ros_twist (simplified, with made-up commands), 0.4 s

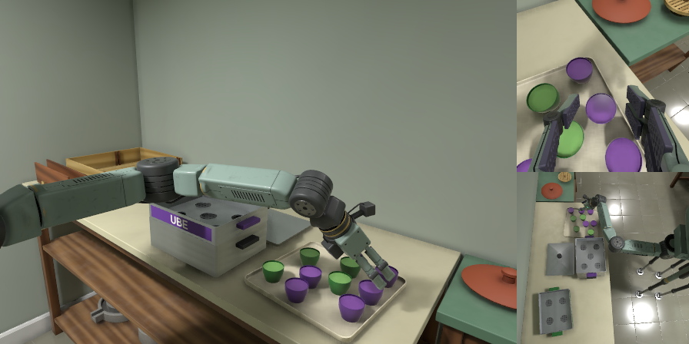R 889 -356 88, 61 -23 -76, -35 -94 1, 64. Base. Camera 265 -701 485, 63 73 -27, 76 -64 2

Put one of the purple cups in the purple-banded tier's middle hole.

twist: {linear: {x: 0.001, y: 0.006, z: -0.073}, angular: {x: 0.00, y: -0.01, z: -0.01}}
gripper: {position: 0.064}
cmd_vel: {linear: {x: 0.000, y: 0.000}, angular: {z: 0.000}}
